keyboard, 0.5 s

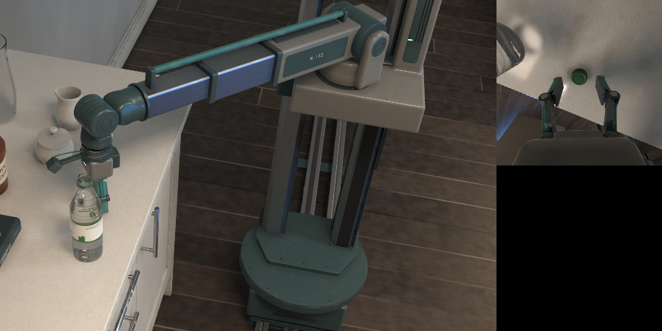R -217 1186 1278, -1 100 -1, -45 0 89, 57. Camera 1220, 6 64 77, 99 -10 0

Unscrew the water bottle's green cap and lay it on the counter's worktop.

> d21 r90 w17 k12 j14
